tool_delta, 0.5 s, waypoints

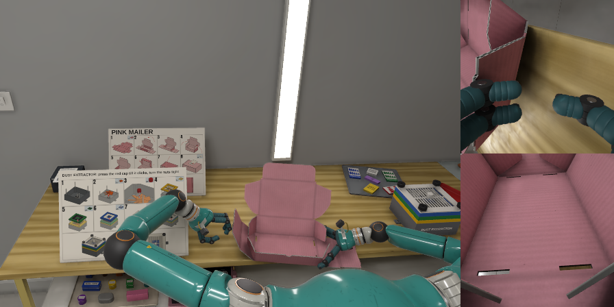R 330 925 1013, -91 40 9, 10 1 99, 126, tips 0 -102 126, 12 102 129, -12 102 129. L -2 867 997, 67 73 15, -71 69 -17, 26, tips 0 22 130, 12 -21 131, -12 -21 130. Base. Camera 944, 1 48 88, 100 -3 0

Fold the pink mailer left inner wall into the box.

R502500501499500501500t500501500i500500500m500486509 L513461563515512512499t500500500i500500500m500500500
